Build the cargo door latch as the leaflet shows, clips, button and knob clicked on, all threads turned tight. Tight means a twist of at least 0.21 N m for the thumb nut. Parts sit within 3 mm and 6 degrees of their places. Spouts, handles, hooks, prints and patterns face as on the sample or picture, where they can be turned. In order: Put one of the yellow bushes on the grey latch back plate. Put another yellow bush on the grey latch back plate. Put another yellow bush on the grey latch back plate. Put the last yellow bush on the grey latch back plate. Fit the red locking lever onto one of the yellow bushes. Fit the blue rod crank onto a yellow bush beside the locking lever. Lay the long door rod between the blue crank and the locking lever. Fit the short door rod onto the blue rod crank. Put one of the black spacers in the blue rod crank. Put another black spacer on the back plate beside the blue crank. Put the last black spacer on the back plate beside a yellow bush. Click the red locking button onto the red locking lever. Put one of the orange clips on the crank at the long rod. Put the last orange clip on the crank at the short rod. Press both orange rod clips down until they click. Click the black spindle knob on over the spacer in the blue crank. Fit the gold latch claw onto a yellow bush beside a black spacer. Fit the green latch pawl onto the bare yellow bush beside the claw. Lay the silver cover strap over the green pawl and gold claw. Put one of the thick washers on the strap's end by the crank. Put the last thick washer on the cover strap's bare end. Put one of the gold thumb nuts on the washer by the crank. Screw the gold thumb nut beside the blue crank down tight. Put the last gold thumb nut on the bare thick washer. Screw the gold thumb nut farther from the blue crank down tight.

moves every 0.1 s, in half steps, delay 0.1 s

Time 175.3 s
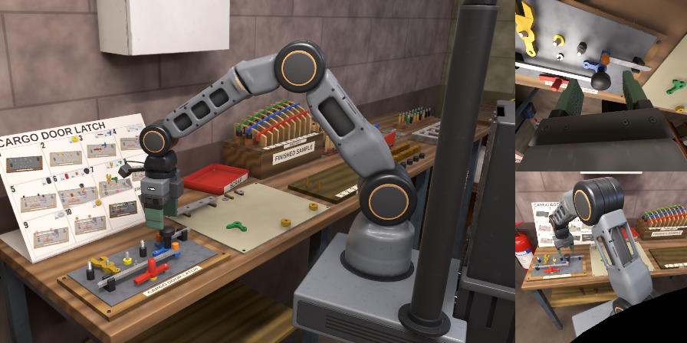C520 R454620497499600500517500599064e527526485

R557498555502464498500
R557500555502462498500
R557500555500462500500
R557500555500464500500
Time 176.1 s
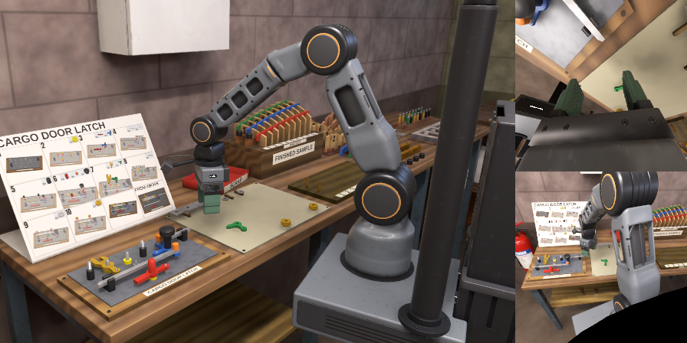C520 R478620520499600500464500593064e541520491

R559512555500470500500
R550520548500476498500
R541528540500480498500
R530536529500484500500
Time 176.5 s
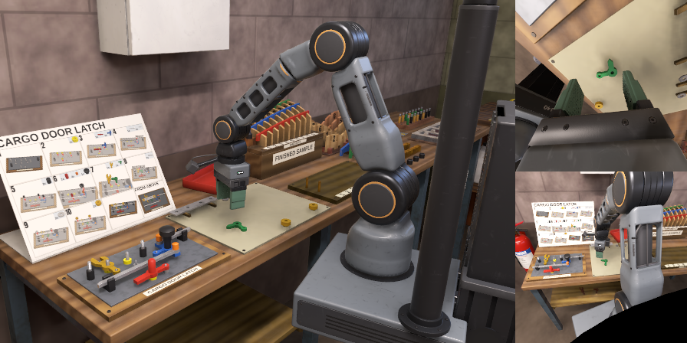C520 R490623531499600500445500584064e544519495

R521542519502488500500
R512542512502492500500
R505534505
R502522502
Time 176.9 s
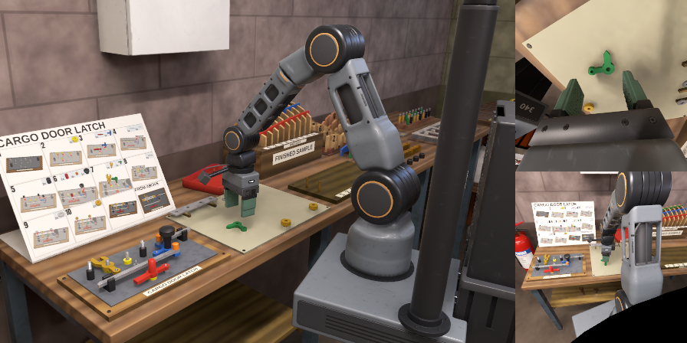C520 R494631535499600500439499579064e541522499

hold
hold
hold
hold
R500512500
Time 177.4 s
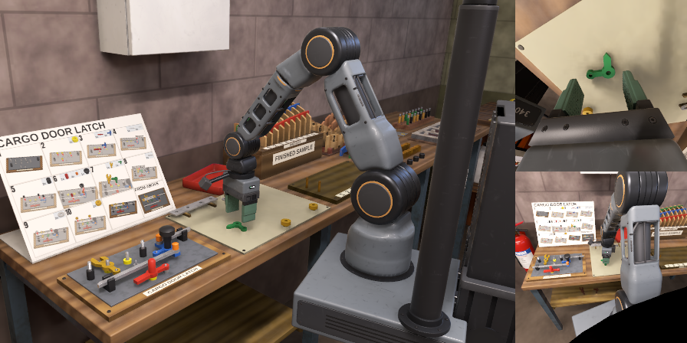C520 R494633535499600500439499579064e541522499

R500524500
R500536500
R500538500
R500528500
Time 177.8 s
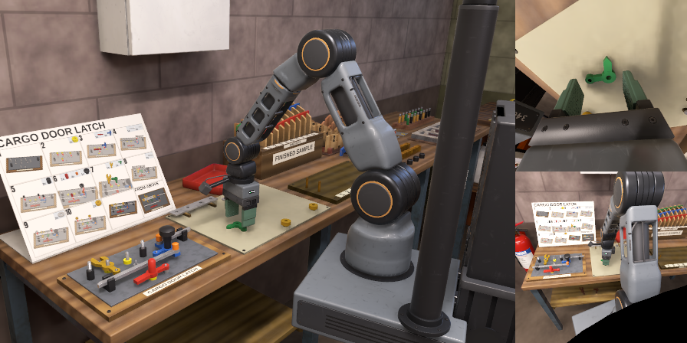C520 R494639535499600500439499579064e537525502

R500516500
R500506500
hold
hold
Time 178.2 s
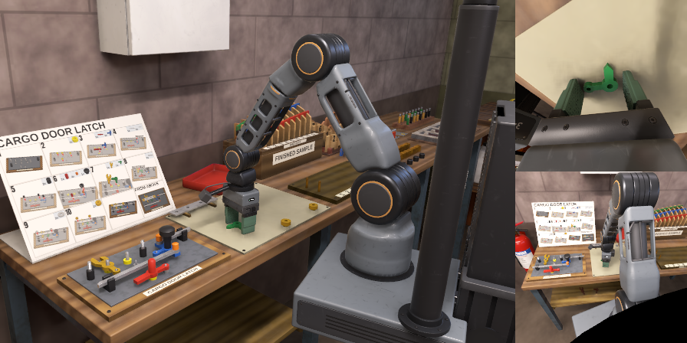C520 R494642535499600500439499579064e536526503

R500500500500500500460
R500500500500500500460
R500500500500500500460
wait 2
R500500500500500500460
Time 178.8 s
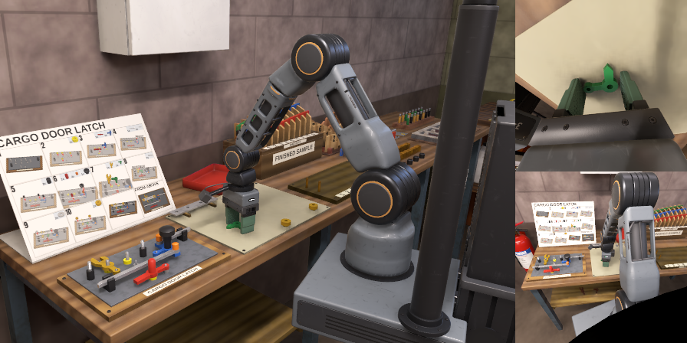C520 R494642535499600500439499579052e536526503

R500500500500500500490
R500500500500500500490
R500500500500500500490
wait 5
R500490500
R500476500
R497454495500498500500
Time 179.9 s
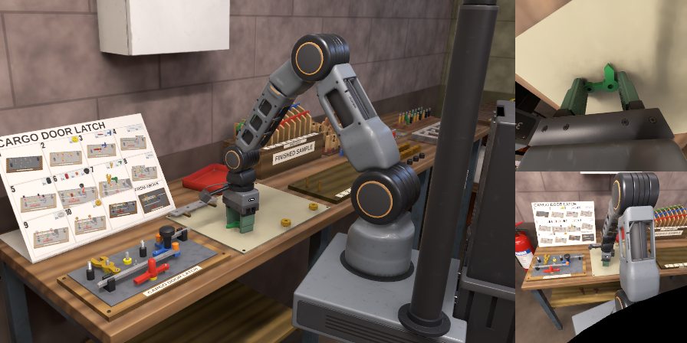C520 R494641535499600500439499579051e537525502

R493438493
R486434488500496500500
R481442481
R473452474498496500500
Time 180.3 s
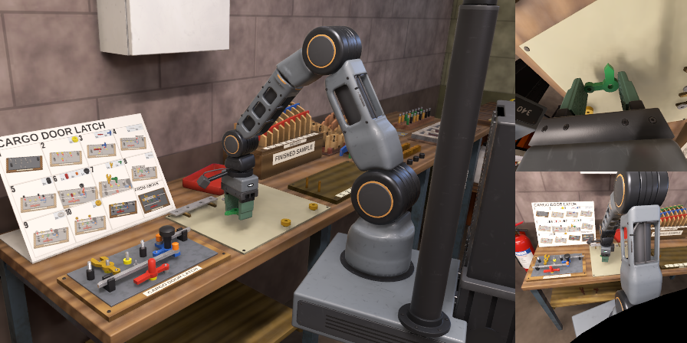C520 R492628533499600501437499578051e543520496

R468458469498496500500
R461468464500496500500
R456478457500496500500
R447486448500494500500
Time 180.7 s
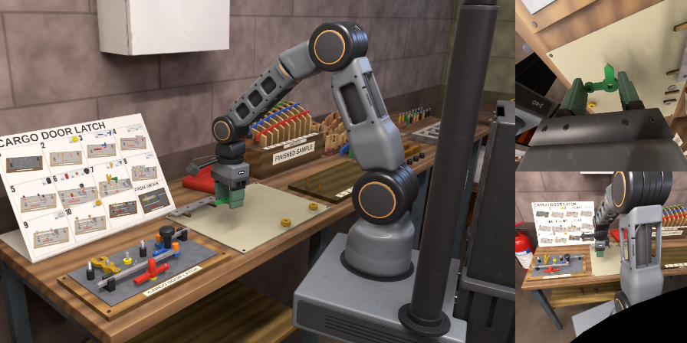C520 R485620526499600500435499576051e543519492

R438492440500492500500
R427496431500492500500
R420498422500492500500
R419500419500490500500
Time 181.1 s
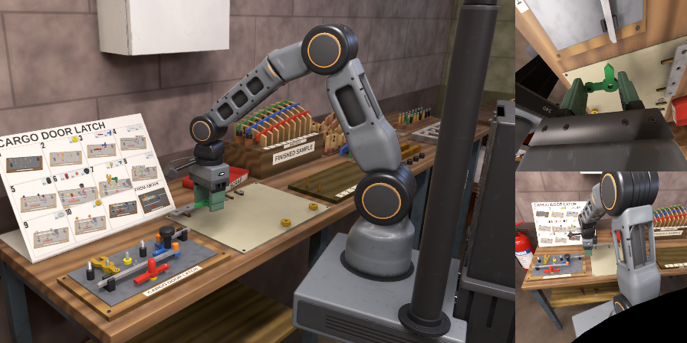C520 R471619513500600501432499573051e535522488

R417500419498490502500
R415500419498492502500
R418502421500492502500
R426506427500492500500
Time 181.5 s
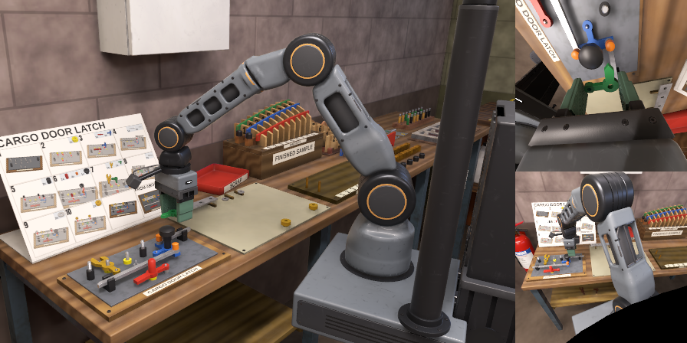C520 R453619496500600500427500568051e525528483

R433510434500494500500
R443518445498496502500
R454526457500496502500
R466536467
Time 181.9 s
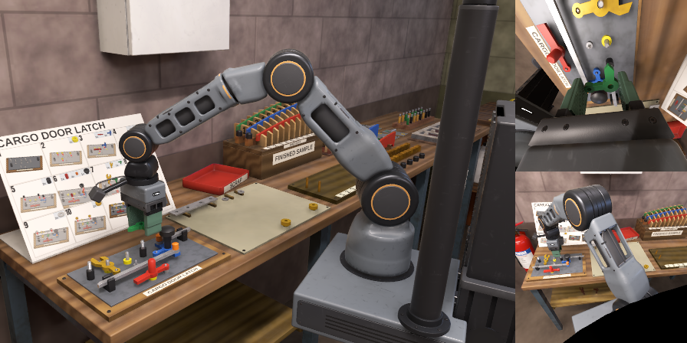C520 R440621483499600500424500565051e515535478

R475542476500498500500
R488540488
R494532497
R500516500
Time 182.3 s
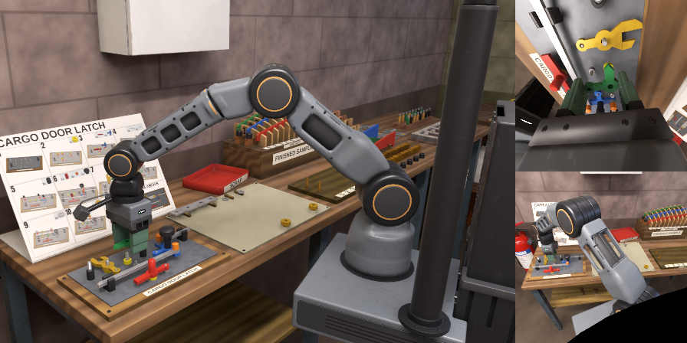C520 R436630478500600500423500564051e510541477

hold
hold
hold
R500504500
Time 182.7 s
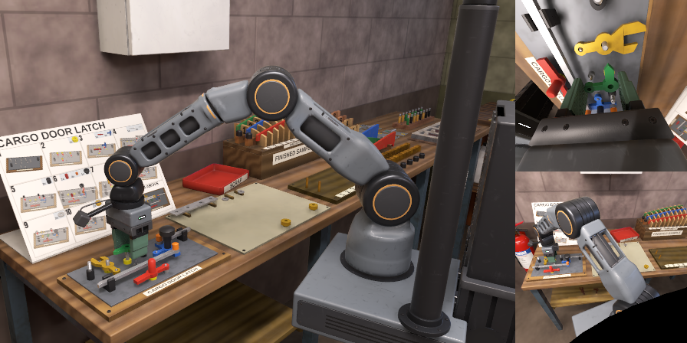C520 R436631478499600500423500564051e510541477

R500508500
R498512500
R498514502
R500518502
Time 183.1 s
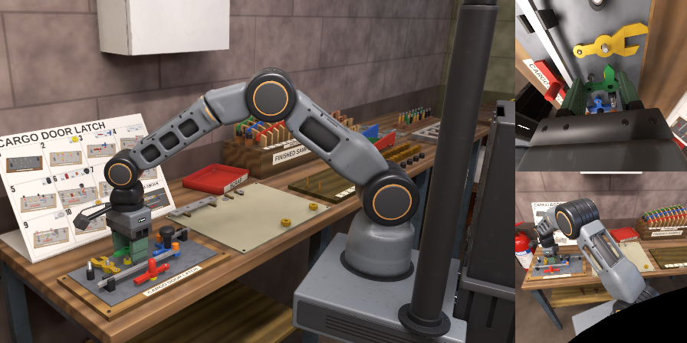C520 R435633478500600500423500564051e509542477

R502522500
R500520500
R500512500
hold
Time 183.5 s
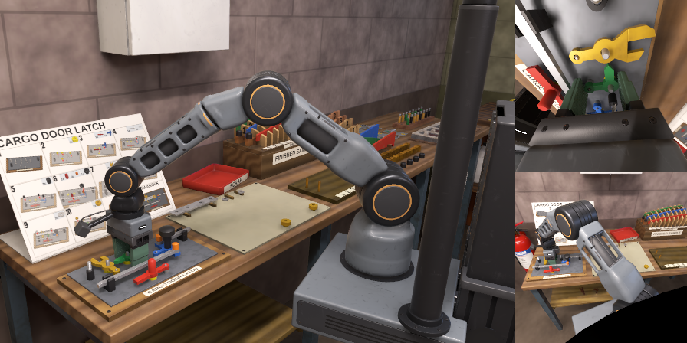C520 R435637478500600500423500564051e508544477

hold
R500500500
hold
R500500500500500500510
R500500500500500500506
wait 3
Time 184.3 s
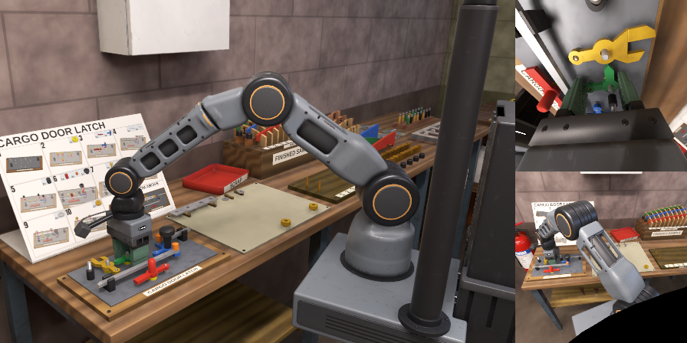C520 R435637478499600500423499564057e508544477

hold
R500498500
R500490500
R500480500
R500460500
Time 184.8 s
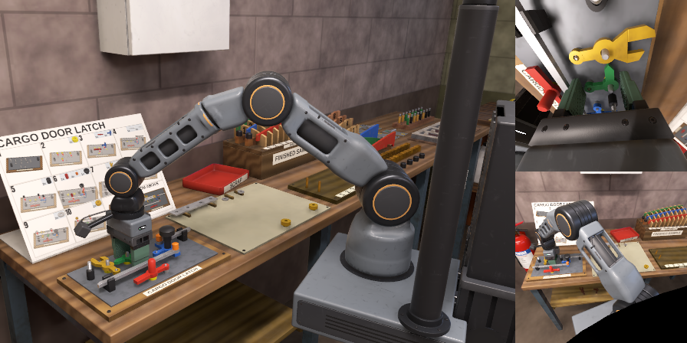C520 R435636478499600500423499564057e509543477

R500446502
R501444508
R505452519500500500485
R509464536
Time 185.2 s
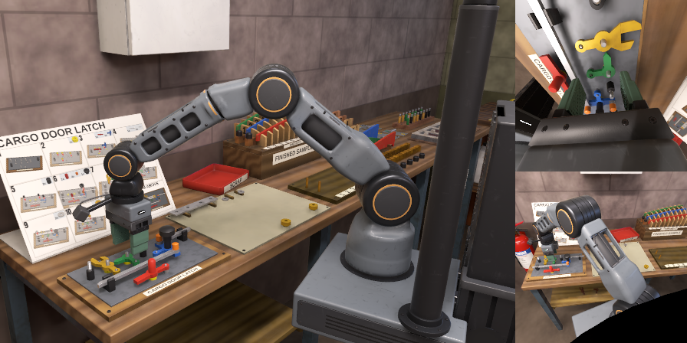C520 R436626479499600500423499564057e513538478

R515472553
R518478571
R524484586500498500500
R526492597
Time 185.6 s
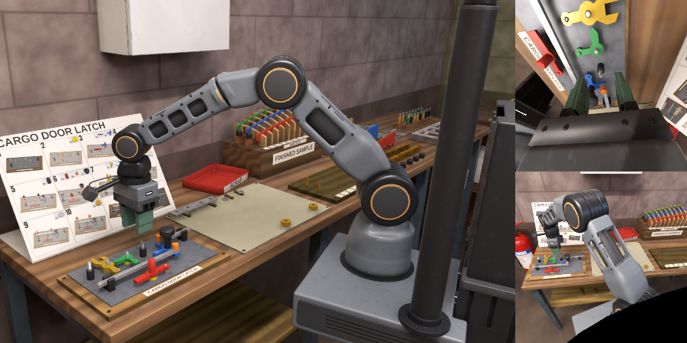C520 R439620492499600500423499564042e516535484

R527498603
R529500607
R529500607
R529500605
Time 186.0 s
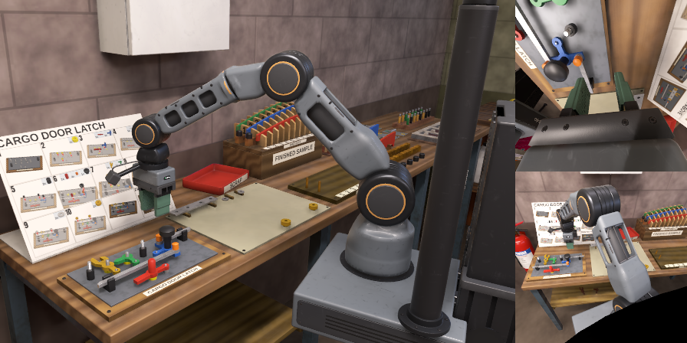C520 R445619513499600500423499564042e519534493

R529500605
R529500605
R529500607
R526502599
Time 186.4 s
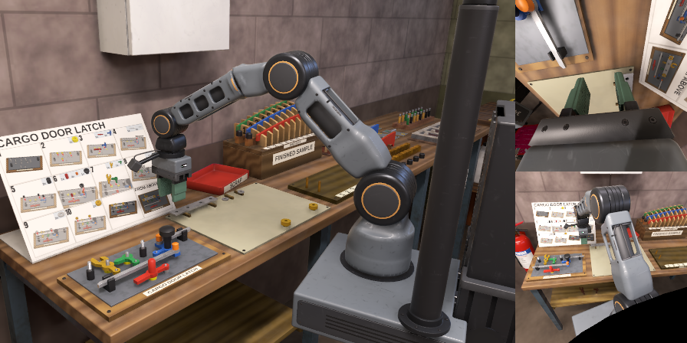C520 R451619536499600500423499564042e521536502

R523504590500498500500
R521510580
R518518571
R516526559
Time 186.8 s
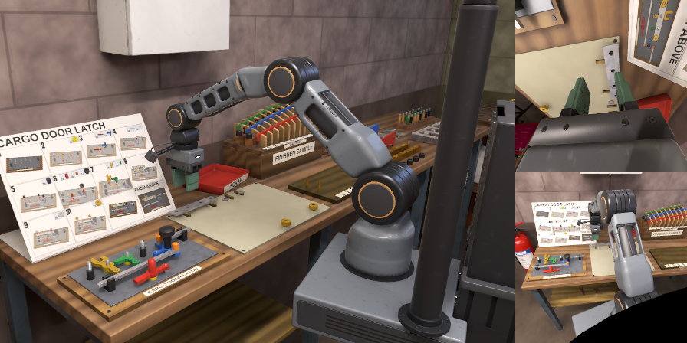C520 R456621554499600500422500563042e522541511

R513532546
R509538534
R507544523
R502538512
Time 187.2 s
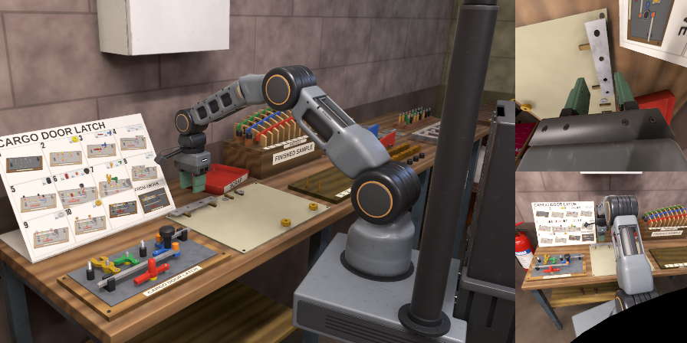C520 R459628563499600500422500563042e521546516

R501528504
R500514500
hold
R500500500
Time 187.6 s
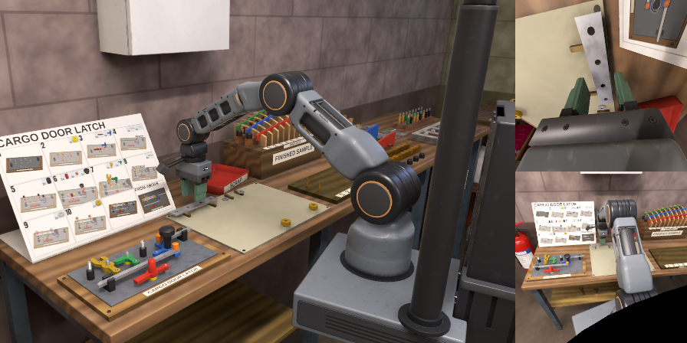C520 R459633564499600500422499563042e520548517

hold
R500502500
R500512500
R500522500
R500530500
R500530500
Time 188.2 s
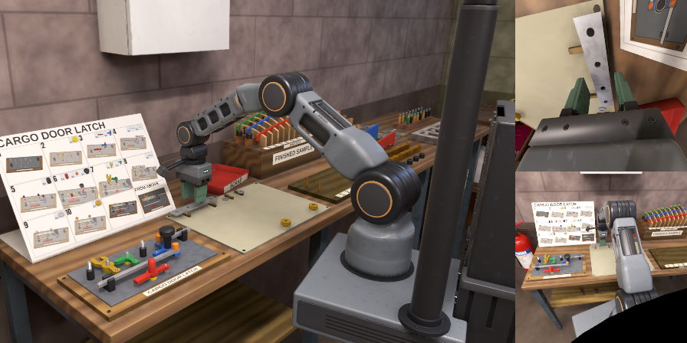C520 R459636564499600500422499563042e519549517

R500522500
R500512500
R500506500
hold
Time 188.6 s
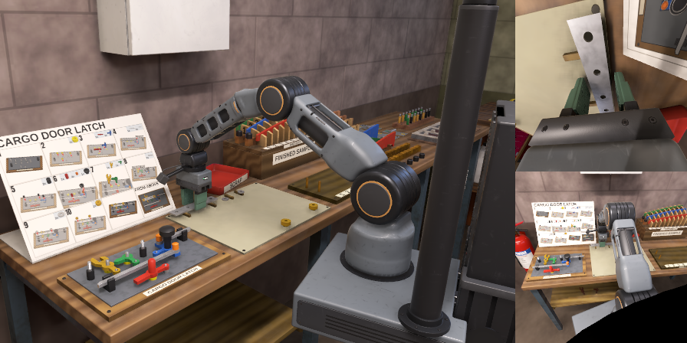C520 R459640564499600500422499563042e518551518

hold
R500498500500500500460
R500498500500500500460
R500500500500500500460
R500500500500500500462
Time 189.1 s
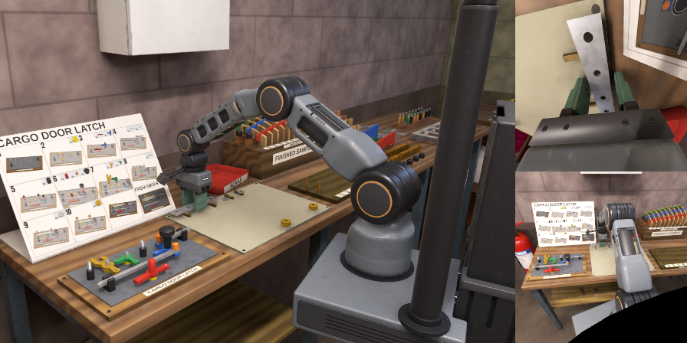C520 R459640564499600500422499563034e518551518

hold
hold
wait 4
R500492500
R500480500
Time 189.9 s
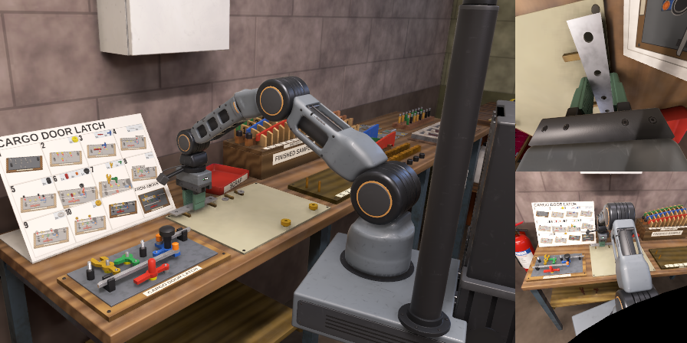C520 R459640564499600500422499563029e518551518

R499460496
R497448492
R496444485
R493448479
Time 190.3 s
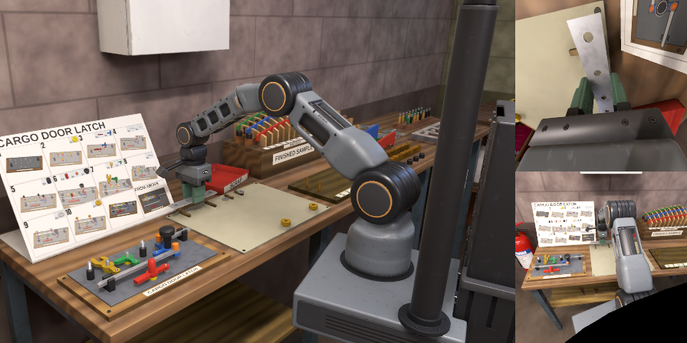C520 R459632563499600500422499563029e520546515

R489454466
R484460457
R483468449
R482476443500502500500
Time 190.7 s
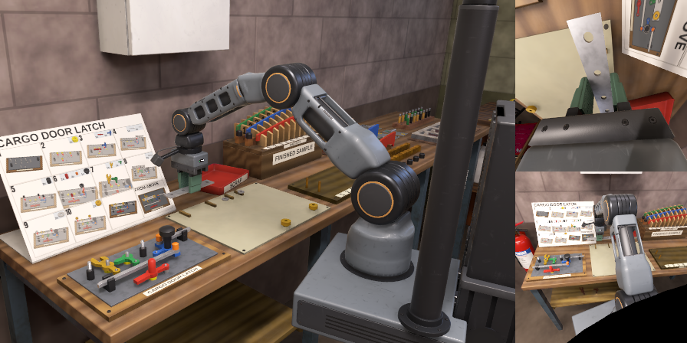C520 R456623556499600500422499563029e521541510

R479484436
R476492428
R472496417
R467498404
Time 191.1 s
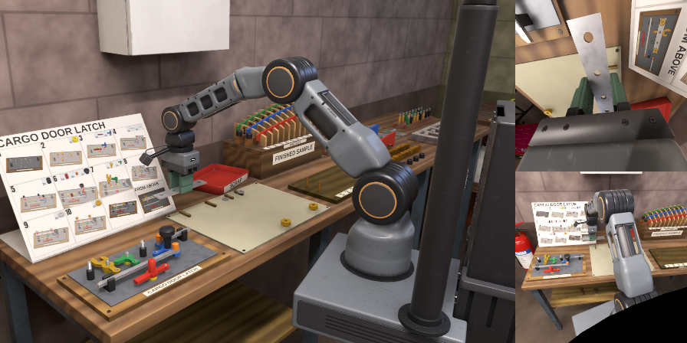C520 R451620542499600500423499564029e520537503

R464498398
R465500396
R466500398
R467500396
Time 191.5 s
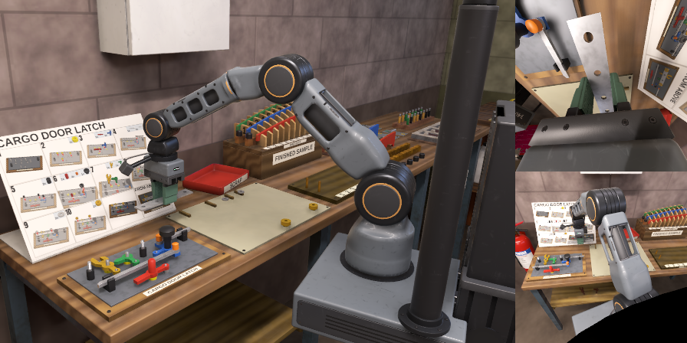C520 R444620520499600500423499564029e517536494

R464498398
R465500396
R466502398500502500500
R466502400
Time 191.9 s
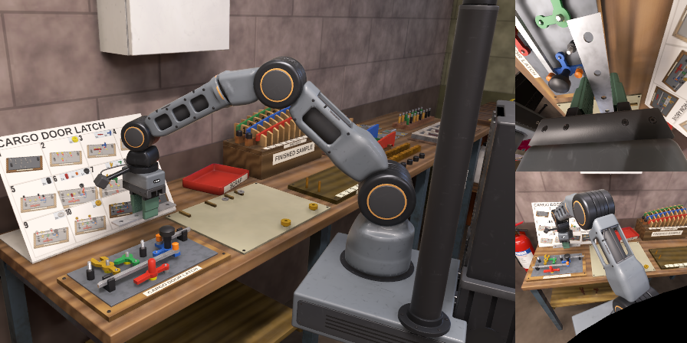C520 R437620499499600500423499564029e513538485

R469508407
R473514421
R481522439
R486528458
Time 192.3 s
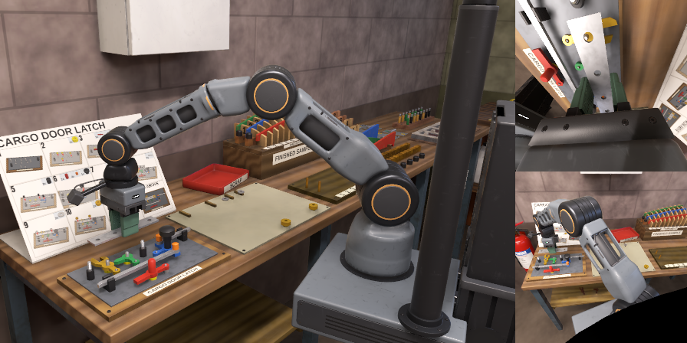C520 R430623480499600501423499564029e509543477

R493530477
R495524491
R500514498
hold
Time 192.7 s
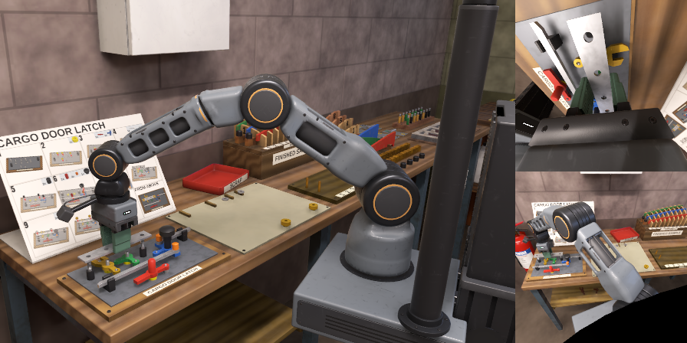C520 R429628476499600500423499564029e507545476

hold
hold
R500502500
R500504500
R500510500
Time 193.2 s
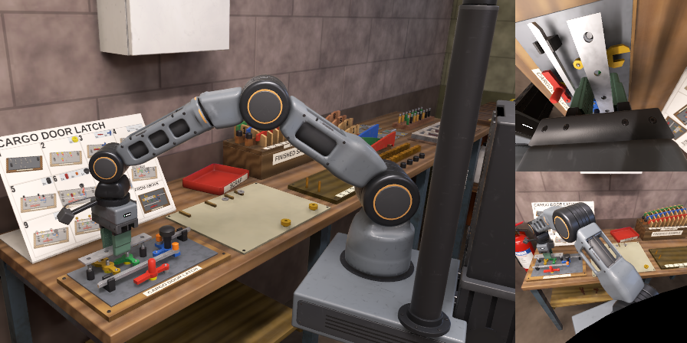C520 R429629476499600500423499564029e507546476

R500514500
R500520500
R500520500
R500518500
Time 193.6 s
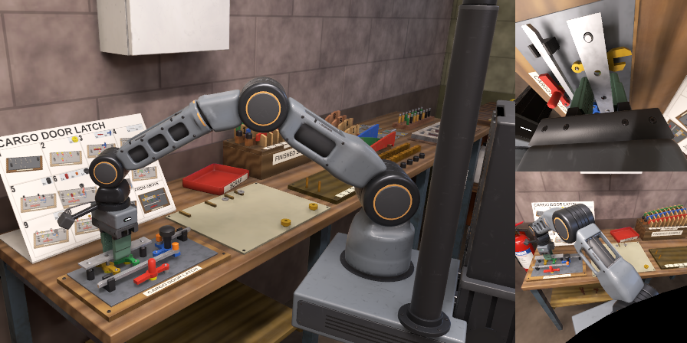C520 R429632476499600500423499564029e506547476

R500512500
R500506500
hold
hold
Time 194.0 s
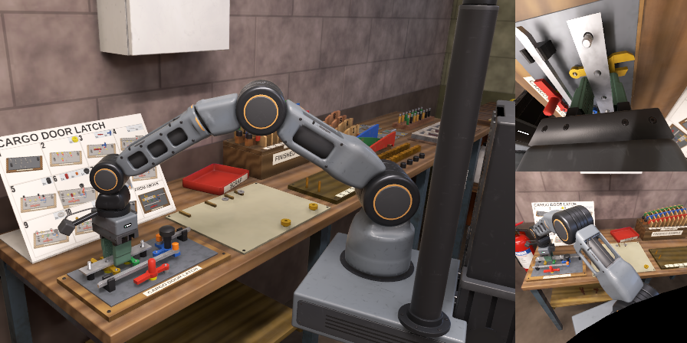C520 R429635476499600500423499564029e505548476

R502502500500500500510
R502502500500500500505
hold
hold
R500494502
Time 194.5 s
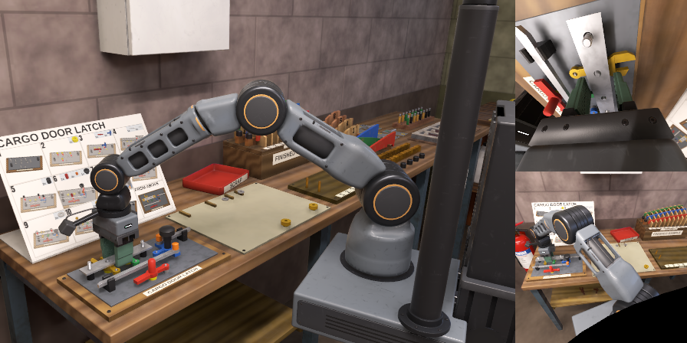C520 R429635476499600500423499564039e505548476

R500484502
R500470502
R500454500
R505448509500502500500
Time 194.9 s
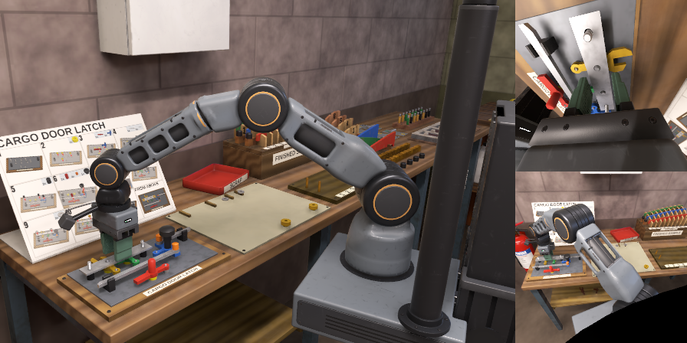C520 R429629476499600500423499564034e507545476

R512452526500506500500
R525466550500512498500
R536474572500520498500
R546484588500526500500
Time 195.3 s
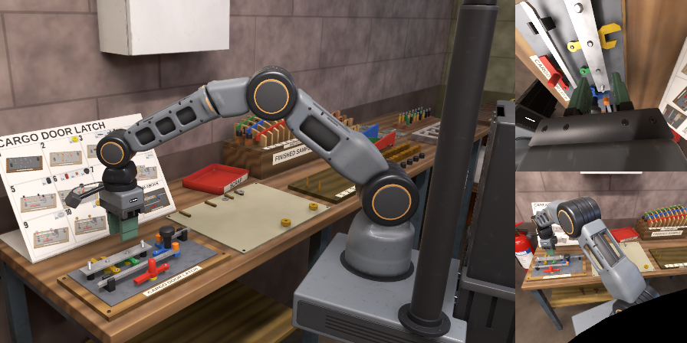C520 R434621485499600500429500570034e512539480

R551492596500530500500
R554498601500534500500
R552500599500536500500
R551500596500536500500
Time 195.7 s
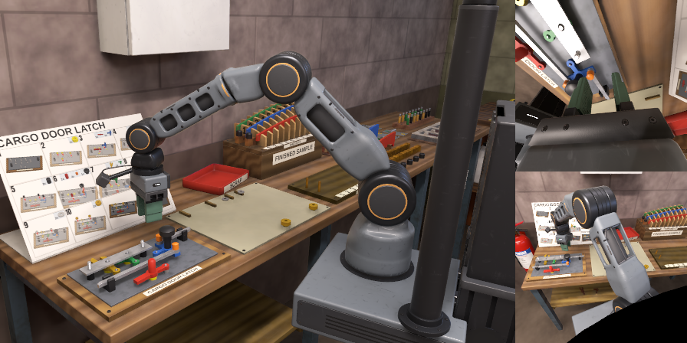C520 R445620506499600500448499585034e519533488

R549498592500538500500
R547498592502540500500
R546500588502538498500
R546500588500538498500
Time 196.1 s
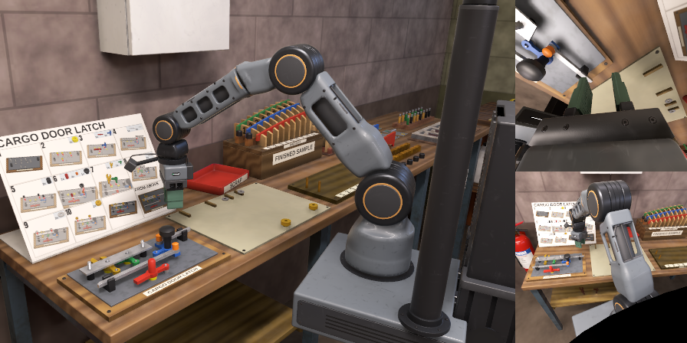C520 R455620525499600501473499596034e524531496

R546500586500538500500
R544500583500538500500
R544500583500538500500
R544500585500538500500
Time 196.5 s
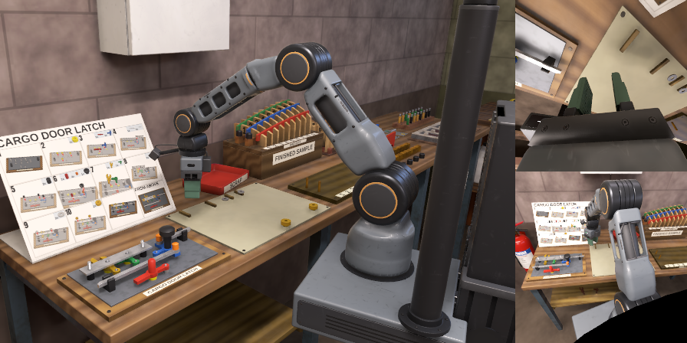C520 R464620542499600500500500600034e528531503

R546500588500540500500
R546500588500538498500
R546500590502538498500
R549500594502538500500
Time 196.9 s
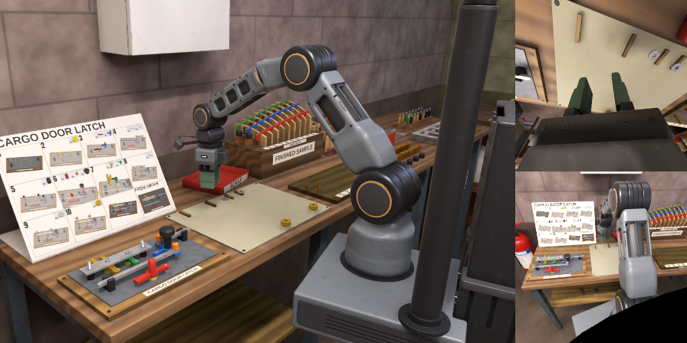C520 R474620561499600500528500596034e531533511

R552500599500538500500
R552502599500536500500
R549508594500532500500
R544514585500526500500
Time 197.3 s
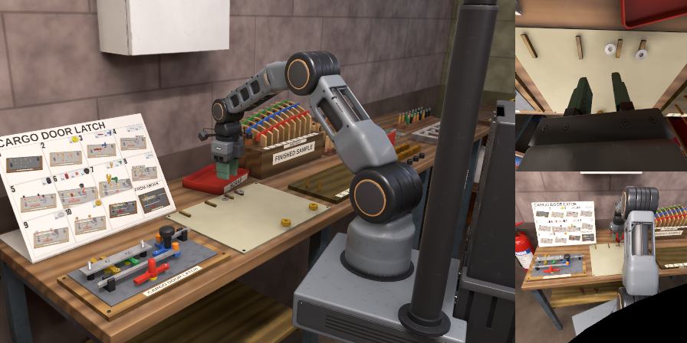C520 R485621581499600500552500585034e535538521

R538524572502520500500
R528534555502516500500
R521544539500514500500
R511544524500508500500
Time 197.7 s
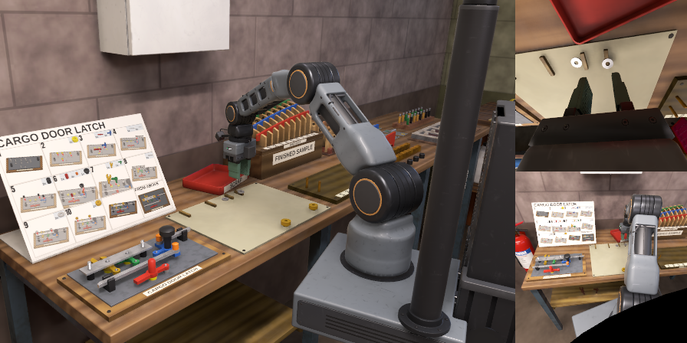C520 R491627593499600500563500578034e536545529

R504536511
R502522502
hold
R500502500
